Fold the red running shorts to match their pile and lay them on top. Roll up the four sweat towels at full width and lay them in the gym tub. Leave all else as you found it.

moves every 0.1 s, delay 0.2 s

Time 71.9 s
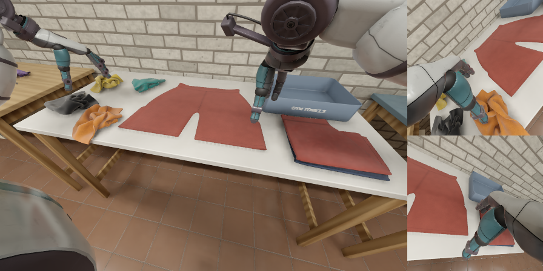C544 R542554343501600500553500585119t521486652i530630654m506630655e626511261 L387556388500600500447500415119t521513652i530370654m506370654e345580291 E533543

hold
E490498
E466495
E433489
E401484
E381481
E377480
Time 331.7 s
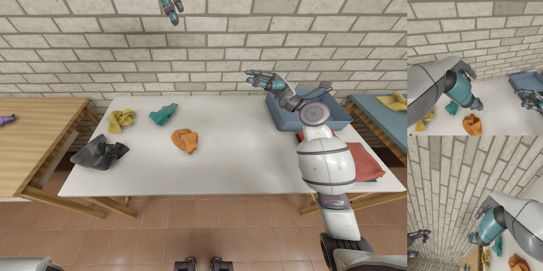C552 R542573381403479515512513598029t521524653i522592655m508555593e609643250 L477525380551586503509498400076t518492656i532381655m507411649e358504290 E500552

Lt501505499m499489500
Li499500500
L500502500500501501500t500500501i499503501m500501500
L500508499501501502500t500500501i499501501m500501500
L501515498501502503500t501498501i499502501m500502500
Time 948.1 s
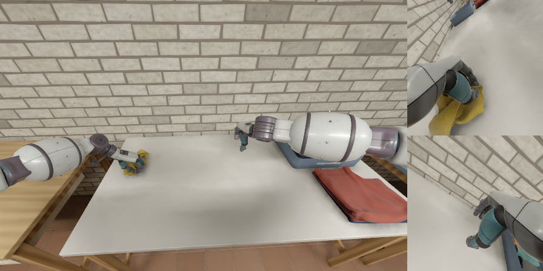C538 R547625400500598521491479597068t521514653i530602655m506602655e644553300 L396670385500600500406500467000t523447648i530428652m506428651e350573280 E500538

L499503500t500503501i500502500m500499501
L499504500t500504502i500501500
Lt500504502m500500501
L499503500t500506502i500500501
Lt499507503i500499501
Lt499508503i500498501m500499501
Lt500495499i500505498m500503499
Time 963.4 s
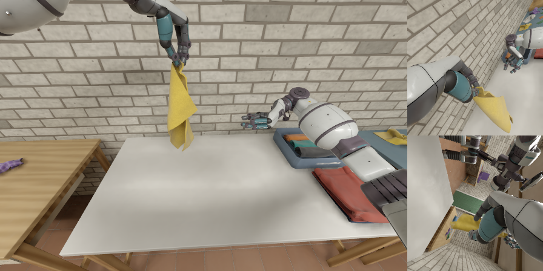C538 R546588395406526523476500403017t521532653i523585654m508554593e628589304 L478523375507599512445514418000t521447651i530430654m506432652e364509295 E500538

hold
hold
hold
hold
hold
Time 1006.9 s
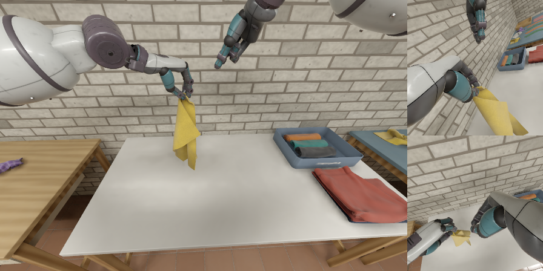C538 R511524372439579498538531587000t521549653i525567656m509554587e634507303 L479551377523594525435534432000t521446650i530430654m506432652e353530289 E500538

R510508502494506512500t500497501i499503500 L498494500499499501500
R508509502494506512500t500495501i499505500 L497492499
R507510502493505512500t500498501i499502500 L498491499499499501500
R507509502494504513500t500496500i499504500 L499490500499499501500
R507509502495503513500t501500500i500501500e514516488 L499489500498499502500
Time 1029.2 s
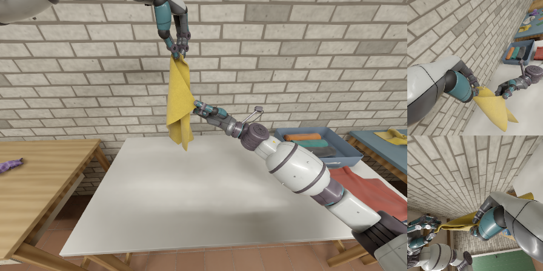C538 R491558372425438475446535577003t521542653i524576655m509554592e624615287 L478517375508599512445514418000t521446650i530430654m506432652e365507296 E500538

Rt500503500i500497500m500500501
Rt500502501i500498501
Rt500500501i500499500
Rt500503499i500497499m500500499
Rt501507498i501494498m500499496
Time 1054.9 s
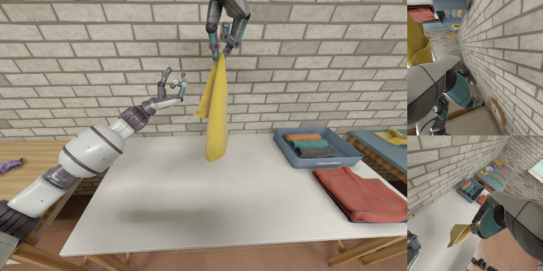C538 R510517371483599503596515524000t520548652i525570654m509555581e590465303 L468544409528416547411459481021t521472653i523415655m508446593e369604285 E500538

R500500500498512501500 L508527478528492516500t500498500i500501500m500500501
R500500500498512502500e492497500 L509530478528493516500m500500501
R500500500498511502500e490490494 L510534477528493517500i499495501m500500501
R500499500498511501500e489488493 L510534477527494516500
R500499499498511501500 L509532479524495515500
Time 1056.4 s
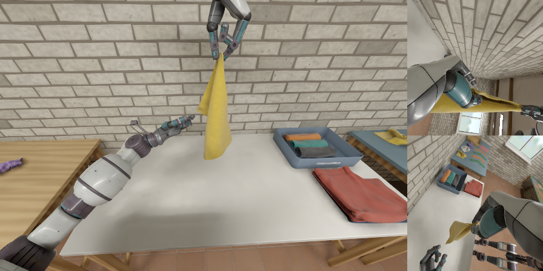C538 R510517371480598505597520488000t520548652i525570654m509555581e583462303 L480579384576438479450465421017t521469653i523416655m508446593e379626271 E500538

L500500500
hold
hold
hold
hold
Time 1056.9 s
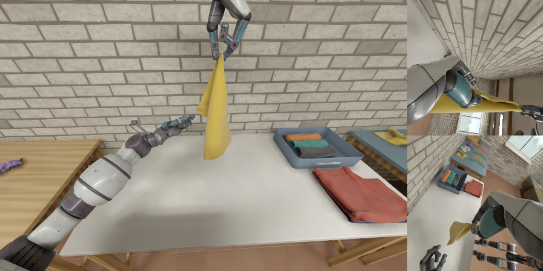C538 R510517371480598505597520488000t520548652i525570654m509555581e583462303 L480579384576438479449465421017t521469653i523416655m508446593e379626271 E500538

hold
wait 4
L501499500502499500500
L501497499505498499500
L502495499507497497500
L504494499509496496500
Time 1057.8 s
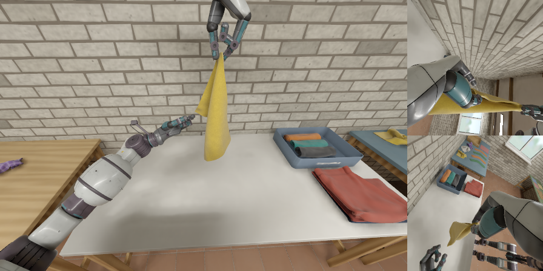C538 R510517371480598505597520488000t520548652i525570654m509555581e583462303 L481579384576439478450467420017t521469653i523416655m508446593e379626271 E500538

L505494498509495496500
L505494498509495496500t500501500i500499500
L505493498510496496500
L506493498510496496500
L507494498509495496500
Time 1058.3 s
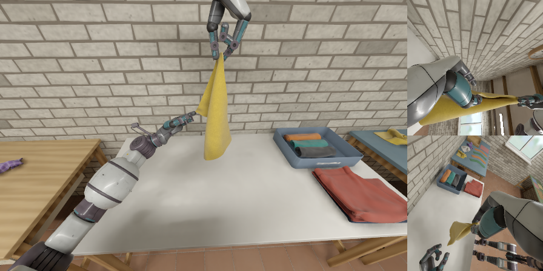C538 R510517371480598505597520488000t520548652i525570654m509555581e583462303 L483575382574438473456486411018t521469653i523415655m508446593e391635270 E500538

L507494498509495496500
L507493497506497497500
L509493496503499499500t500499500
L509493496
L509494496
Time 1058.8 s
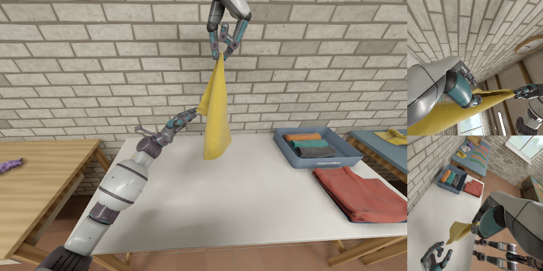C538 R510517371480598505597520488000t520548652i525570654m509555581e583462303 L486572381573439470461499408018t521469653i523415655m508446593e399640270 E500538

L508495496
L507496497
L506497498
L504498499
L502499499
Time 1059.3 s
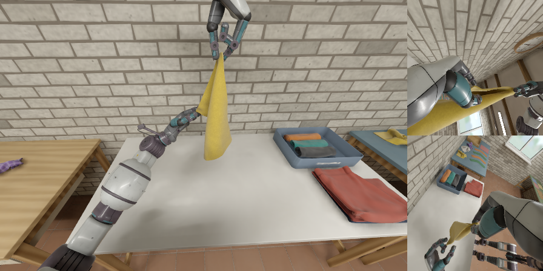C538 R510517371480598505597520488000t520548652i525570654m509555581e583462303 L491569379573439469461500408018t521468653i523415655m508446593e401641271 E500538

hold
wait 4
Lt500496500i500503500
Lt500495500i500505500
hold
Lt500497499
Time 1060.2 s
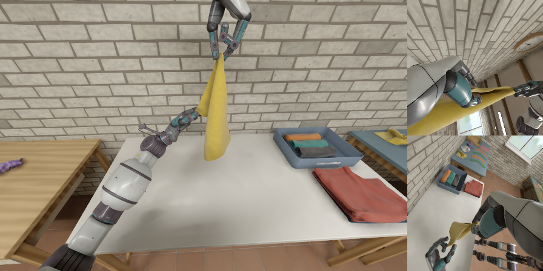C538 R510517371480598505597520488000t520548652i525570654m509555581e583462303 L492569379573439469461500408015t522467653i523416655m509446593e401641271 E500538

Lt500494499i501505499m500500496
Lt500499500i500501500m500500499
Lt500497499i500504499m500500498
Lt500501501i500501501m500500502
Lt500497500i501503500m500500502
Li500503501
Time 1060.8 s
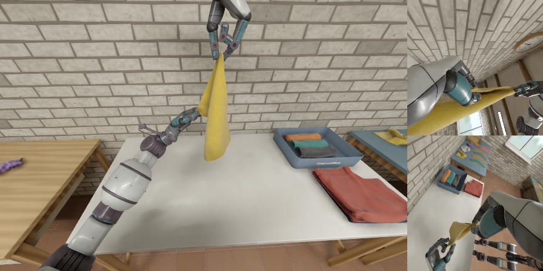C538 R510517371480598505597520488000t520548652i525570654m509555581e583462303 L492569379573439469461500408005t522460653i524423654m509446591e401641271 E500538

Li500503499m500499500
Lt499500500i500501500m500500501
Li501502500m499500500
Lt500496499i501505499m500500498
Lt500498500i500502500m500500499
Lt500501500m500500501
Lt500498500i500502500m500500499
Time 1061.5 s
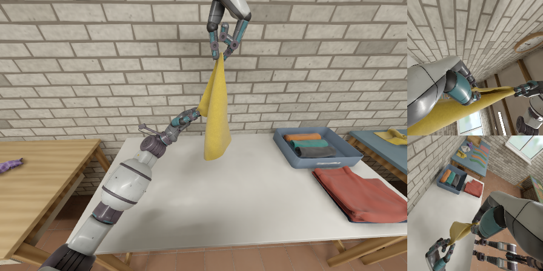C538 R510517371480598505597520488000t520548652i525570654m509555581e583462303 L492569379573439469461500408001t521458653i525428655m508445592e401641271 E500538

Lt501496499i501505499m500500496
hold
Lt500500501i500498501m500500502
Lt499501500i499499500
Lt500497499i500503499m500500501
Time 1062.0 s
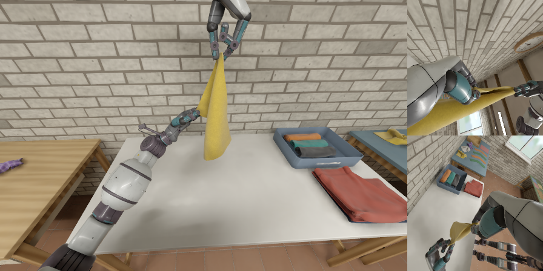C538 R510517371480598505597520488000t520548652i525570654m509555581e583462303 L492569379573439469461500408000t522455652i525432654m508445589e401641271 E500538

Lt500495499i501506499m500500496
Li501505499
Lm500500496
Lt500495499i500505499m500500496
hold
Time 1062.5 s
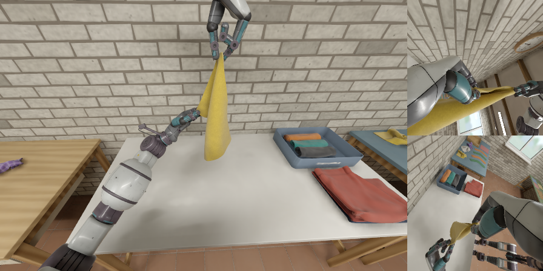C538 R510517371480598505597520488000t520548652i525570654m509555581e583462303 L492569379573439469461500408000t522455653i525432655m508446588e401641271 E500538

Lt500495498m500500496
Lt500493498i501505498m501500496
hold
Li501505498m500499498
L499499500
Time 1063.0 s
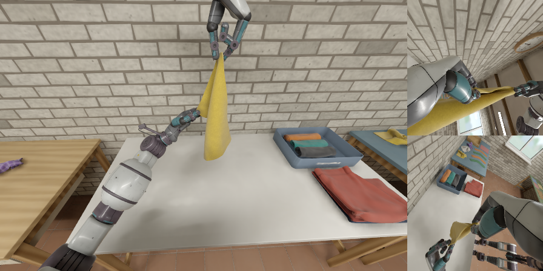C538 R510517371480598505597520488000t520548652i525570654m509555581e583462303 L492569379573439469461500408000t522455653i525433655m509445582e401641271 E500538

R501501502499500501500 L498498499500500499500
R501502502500499502500 L498497498500500500500
R501503501501498502500 L498499499501500501500e493496501
R502503500501497502500 L498499500501500502500
R502505501501496502500 L497500501501501502500
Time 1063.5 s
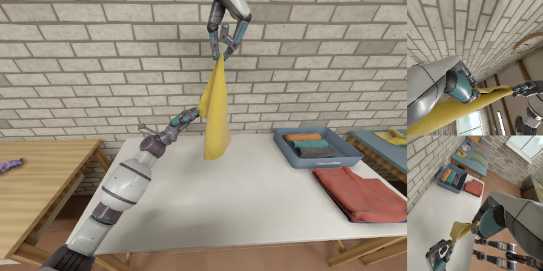C538 R510518372479598504597522488000t520548652i525569654m509555581e583463304 L491568379573439469461500408000t522454653i525432655m509444580e401641271 E500538

R503507501502495503500 L496500501501501503500
R504507501502494504500 L496500501502500504500
R505507501503493504500 L496500501502500504500
R504507501503493504500e517503495 L495500501502501504500
R505508501503492505500 L494500501502501505500
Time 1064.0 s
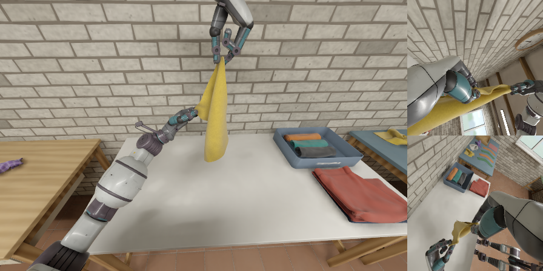C538 R512521372474596505596526497000t520548652i525569654m509555581e590465303 L490568379576443467461500408000t522454653i525432655m509444580e396637272 E500538

R505508501504491505500 L494501501503501506500
R505511501505491505500 L494502501503501506500
R506510502505490506500 L494501502503500506500
R506510502505490506500 L493500502503500507500
R506511502505490506500 L493500501503500507500
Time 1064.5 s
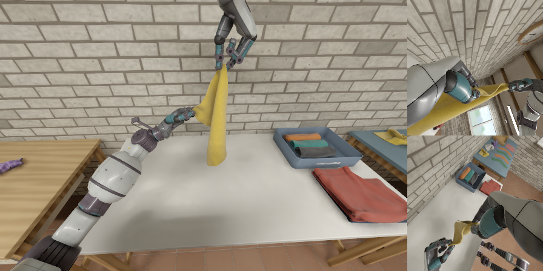C538 R514526373465593507593534514000t520548653i525569654m509555581e600469301 L487569379580452464459500409000t522454653i525432655m509444580e391633274 E500538

R506512501506489506500 L493500501503500507500
R506513502507489507500 L493501501504500507500
R506513502507489507500e528516491 L493500501504500507500
R507514502507489507500 L493500501503499508500
R506514502508489507500 L493500500503498508500
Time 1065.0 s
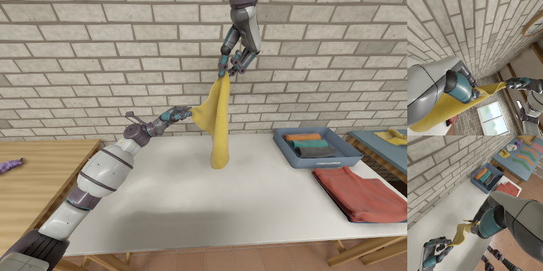C538 R516532375453588508584541536000t521547653i525569654m509555581e615477299 L483570380585465462459500409000t522454653i525432655m509444580e384626276 E500538

R506514502508489507500 L493498501504498508500
R506515502508489508500 L494500501504498508500
R506516503509489508500 L494500501504497508500
R506516503509489508500 L494500500503496508500
R505516502509490507500 L493498500503496508500
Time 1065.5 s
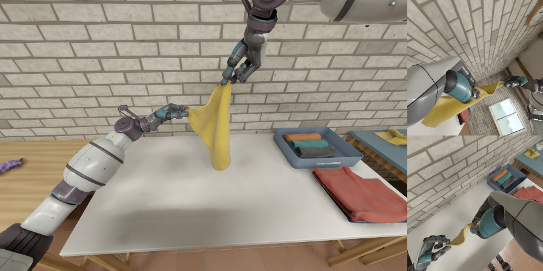C538 R519539376441580508568544558000t521547653i525569654m509555581e630488295 L480570380591480463462500407000t522454653i525432655m509444580e376619277 E500538

R505516502510490507500e522523488 L493499499503495508500
R504516502510490508500 L494499500503494508500
R504516503510490508500 L495499499503494508500
R505517503510491507500 L495498500503494508500e480477496
R505516503510492507500 L496499499502494508500e479476495
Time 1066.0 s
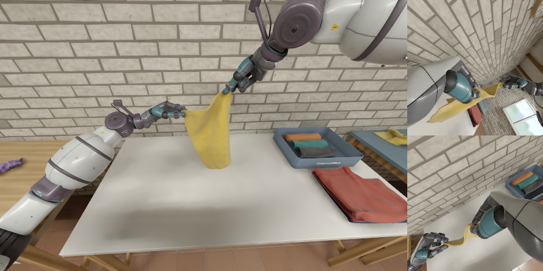C538 R520547377429570508549540577000t522547653i525569654m509555581e643501289 L477571380595496470470500405000t522454653i525432655m509444580e367611275 E500538

R503516503510492508500 L495499499502494508500
R503516503509492507500 L496499499502493508500
R503515502509492507500 L496497499501493508500
R503514502509493507500 L497498499501493508500
R503515502509494507500 L497499499501493507500
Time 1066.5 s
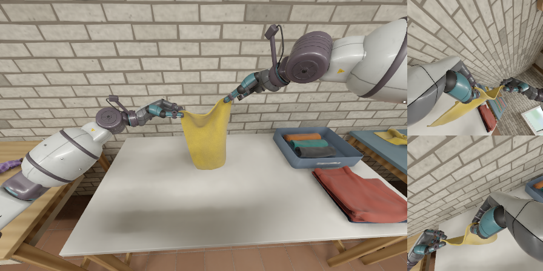C538 R522555379420560507531530590000t522547653i525569654m509555581e651515284 L474571380598511482482501402000t522454653i525432655m509444580e357599272 E500538

R502514503509494506500 L498499499501493507500
R502514503509495506500 L498499499501493507500
R502512502508495506500 L498498499500494506500
R502512502507496506500 L497499499500494506500e491480498
R501510502507496505500 L498499499500494506500
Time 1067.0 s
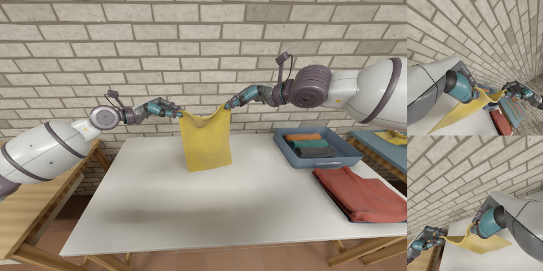C538 R523562380413549506517517597000t522547653i525569654m509555581e656526281 L473570380597524495494500400000t521454653i525432655m509444580e349585270 E500538

R501510502506496504500 L498499499500495505500
R501508502505497504500 L498499500500496504500
R501508501505498504500 L498499500500496504500
R501507501504498503500 L499499500500496503500e498494499
R502505501504498502500 L499499500500497502500
